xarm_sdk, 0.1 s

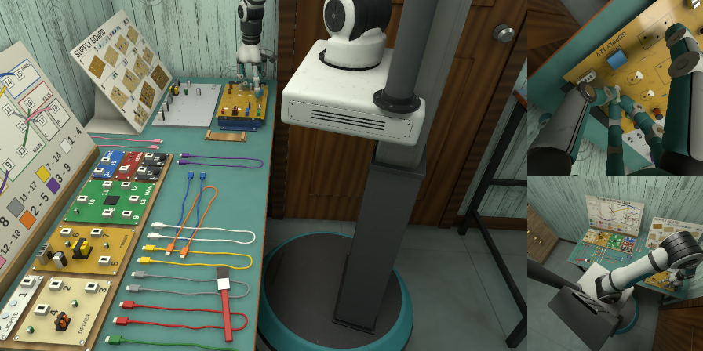R 429 -321 837, 0 2 -100, 96 26 1, 7, tips 0 -11 146, 90 -29 145, 7 10 146, -7 10 146, -98 -32 141. Base. Camera -31 914 1461, 24 -74 -62, -95 -32 1
arm.set_servo_cartesian([429.2, -320.9, 836.7, 179.5, -0.9, 105.2])
arm.set_gripper_position(38)
arm.move_thumb(0.0, -10.7, 145.6)
arm.move_index(89.8, -29.3, 144.7)
arm.move_middle(6.8, 9.8, 146.2)
arm.move_ring(-7.2, 9.6, 146.1)
arm.move_little(-98.3, -32.1, 141.1)
base.move(0.0, 0.0, 0.0)

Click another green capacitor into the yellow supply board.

arm.set_servo_cartesian([429.8, -322.3, 837.2, 179.5, -0.8, 105.2])
arm.set_gripper_position(0)
arm.move_thumb(0.0, 9.4, 131.6)
arm.move_index(90.2, -29.4, 144.7)
arm.move_middle(-5.5, -6.7, 133.0)
arm.move_ring(5.8, -5.4, 133.1)
arm.move_little(-100.1, -32.8, 140.2)
